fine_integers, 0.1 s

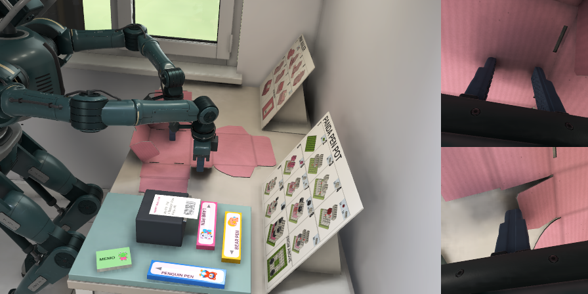R 606 -197 823, -1 16 -99, 1 99 16, 0. L 508 53 795, 2 1 -100, 0 100 1, 49. Base. Camera 587 -1275 1534, 6 86 -51, 100 -2 8
60637,-19718,82269,-161,-31208,-2461,0,50798,5312,79496,-61,31261,167,4947,0,0,0

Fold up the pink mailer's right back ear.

60689,-15773,83760,-25,-31105,-3134,0,50675,5425,77563,-5,31357,607,5054,-2,9,4
